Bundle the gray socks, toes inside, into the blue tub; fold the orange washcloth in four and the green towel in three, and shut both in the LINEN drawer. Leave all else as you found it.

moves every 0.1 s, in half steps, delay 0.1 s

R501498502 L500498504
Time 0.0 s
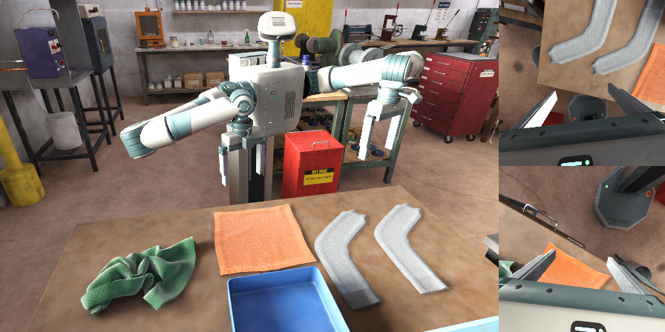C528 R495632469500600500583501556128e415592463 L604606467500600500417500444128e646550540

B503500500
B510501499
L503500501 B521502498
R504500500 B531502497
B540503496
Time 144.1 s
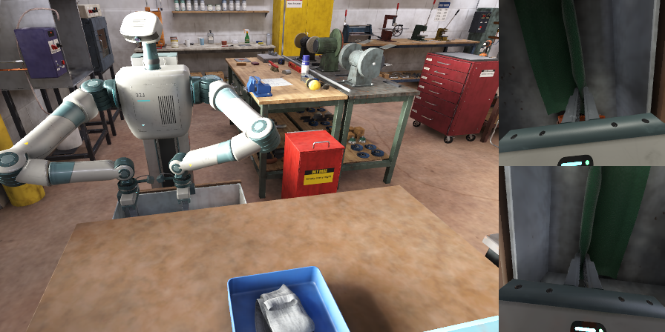C528 R386700485501600500521500402009e305617461 L435700495500600499479501598009e513600492

R501498502
hold
hold
L501500502
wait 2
L500500500
R498498505 L500498504
R498496510 L498496510
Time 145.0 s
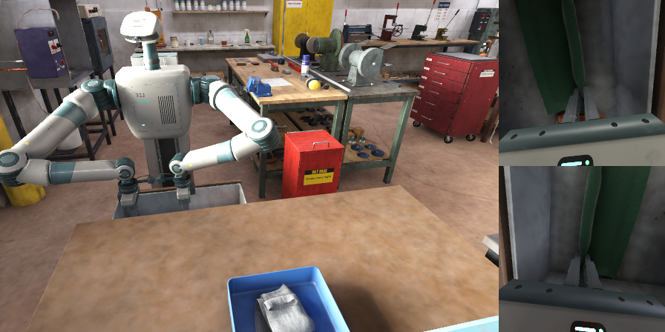C528 R386700485500600500521500402009e306617461 L435700495500600499479501598009e513600492

R496494515500500500510 L496494515500500500510
R496494518500500500503 L496494518500500500503
R496470515500500500521 L496470515500500500518
R498428510e502456486 L500428509e504444494
R504394507502500499533e507432479 L505390502500500500528
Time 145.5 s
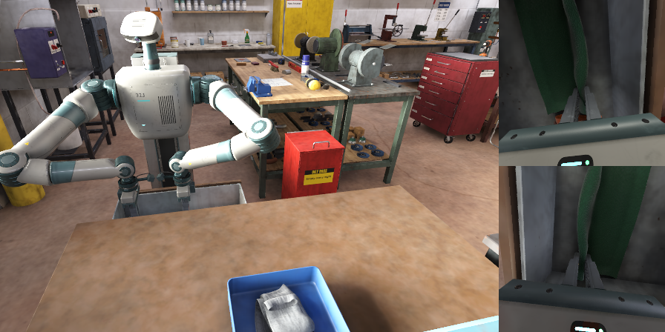C528 R385698487500600500521500402017e306617461 L434698497500600499479501598022e513600492

R509384509504500500500e512424476 L511372495
R513390512508500503500e520428477 L517368489
R515394512508500503500e523434479 L521368485
R516398514511500504500e524434481 L524368481
R517398516510500502500e526434485 L524370481
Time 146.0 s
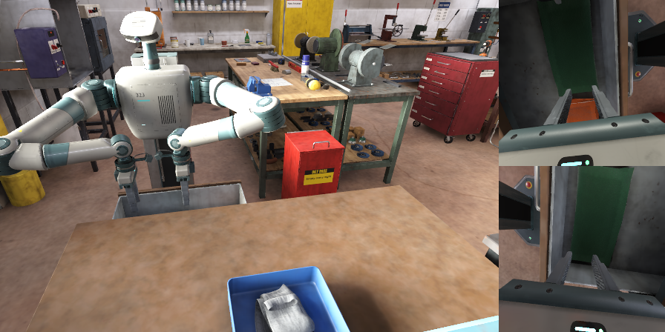C528 R387675489500600503520503402050e309602456 L437672496500600499479501598050e517579493

R514416515508500503500e518444487 L520392486
R509450509 L512434492
R503480505
hold
hold
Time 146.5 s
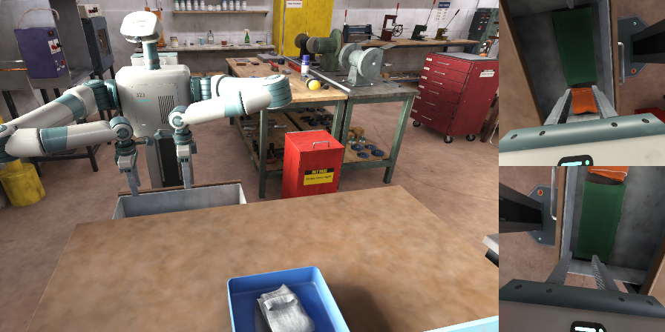C528 R390660491498600508520508402050e312592453 L441653493500600499479501598050e522563499

hold
R537498529503500501500 L538484496
R572496554505500502496 L579468487
R599494573507500501500 L609456481
R603496580505500502492 L618454481
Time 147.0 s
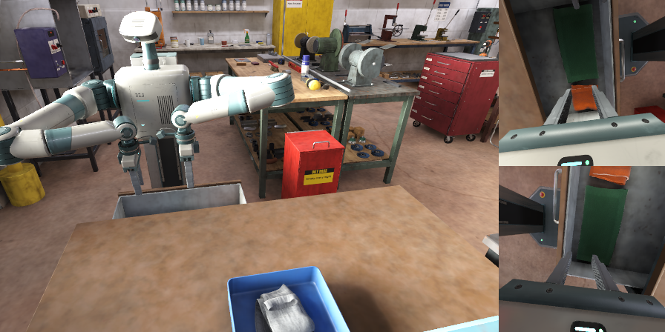C528 R394660494498600510520510403046e320593452 L446651491500600500479500598050e527562504

R593502587504500500500 L616454482
R581508594503500501492e639516504 L611452480
R568516600e632520512 L611452480
R557524605499500498500 L610452478
R548532604496500497500 L613454479e544496583
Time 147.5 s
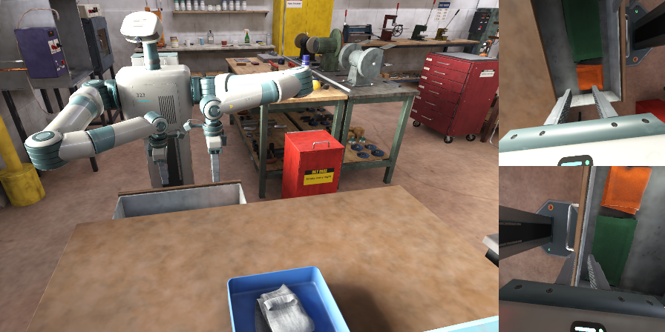C528 R414661513497599512520513403030e351596451 L471641486499600500479500598050e546561526

R538540597494500496500 L606456480
R527550571489500496500 L574468487
R516562546487500496500 L536482495
R507572519482500496500
R501576506482500496500
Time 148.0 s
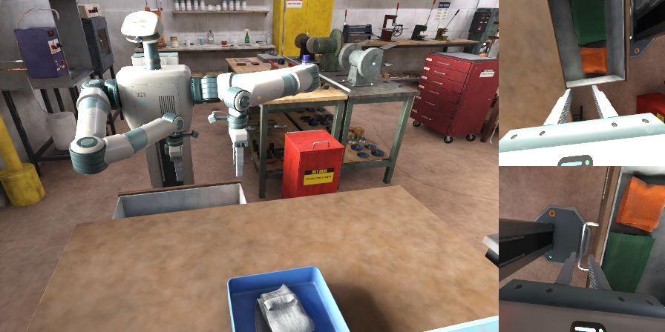C528 R423673532499600505520505402030e377607459 L491633483499600500479500598050e553561541

R501578502479500495500
R501578502479500495500
R501578502479498495500
R501574502482498496500
R499550503487500497500
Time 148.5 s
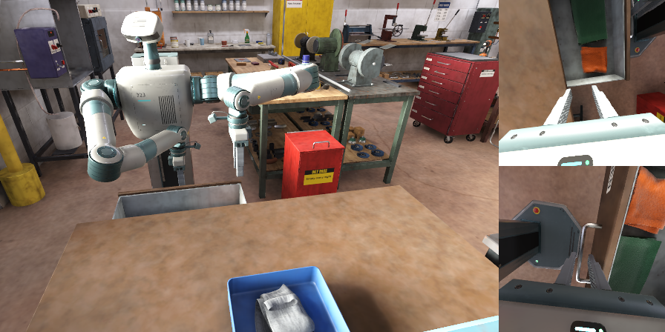C528 R424688532501600492520492402030e382615464 L491633483500600500479500598050e553561540

R498524501
hold
R498500501499500498500
hold
R498498501500500500470
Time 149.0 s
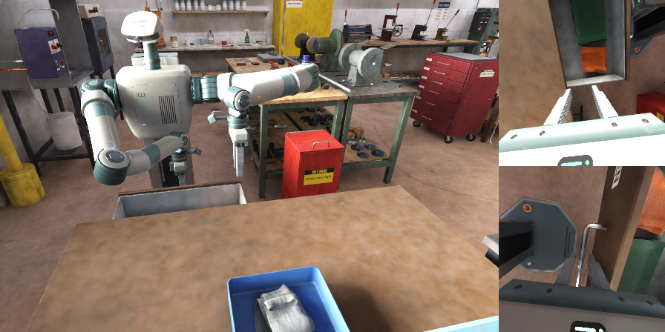C528 R424695532503599486520486403030e384619466 L491633483500600500479500598050e553561540

R498498501500500500500
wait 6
L496496502
hold
hold
hold
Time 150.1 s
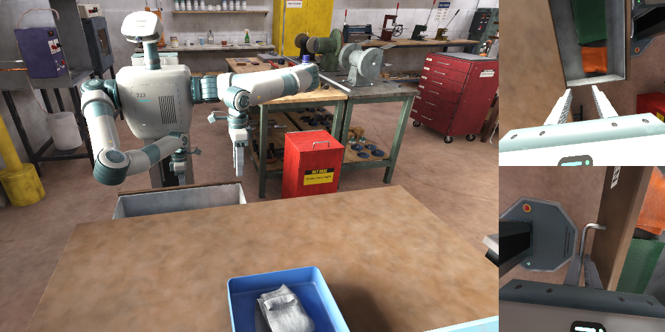C528 R424695532503599486520486403012e384619466 L491633483500600500479500598050e553561540

R507500461485500496500e504478494 L496498502
R517500418470500493500e506464490
R525500376454500489500e506454486
R529500362452500488500e508454489
R528500360450500489500
R528498360450502489500
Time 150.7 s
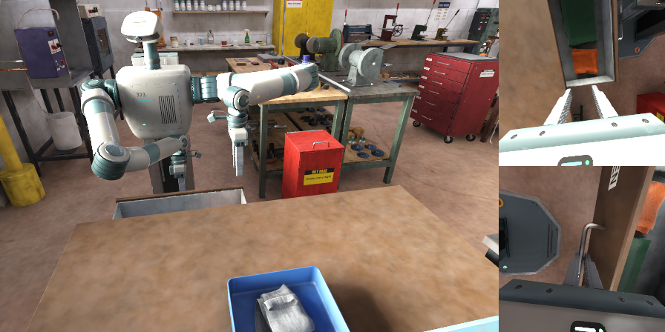C528 R428695514508593464520463409012e386611464 L490633483500600500479500598050e553561540

R527498363450502489500
R527496363450502489500
R526494364450502489500
R526492364451502491500e515480504
R524492369453502492500e512482501
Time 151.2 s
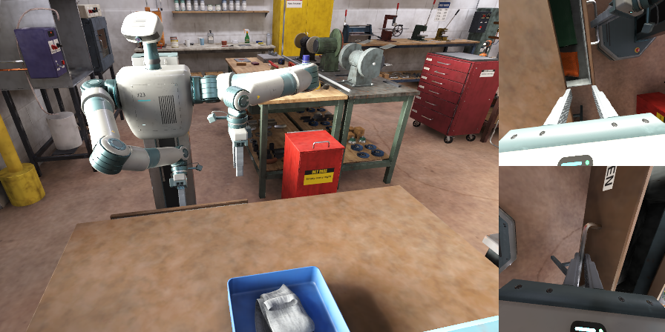C528 R433694489514577437516436425012e387607464 L491633483500600500479500598050e553561540

R523490377458502492500e510486502
R519492392e497482495
R516492407485500496500
R514494417492500497500
R511494425
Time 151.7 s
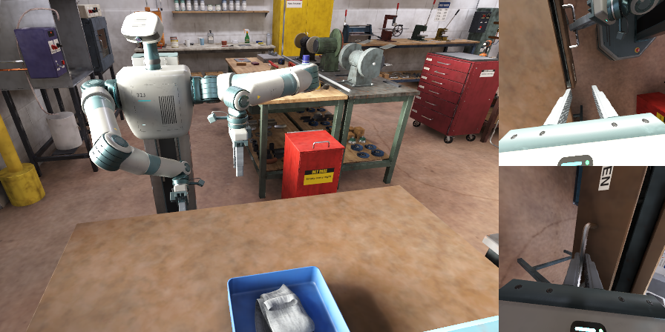C528 R438694466517559421512420442012e388603463 L491633483500600500479500598050e553561540

R508494445
hold
hold
hold
R497494495
R496494497497500499510
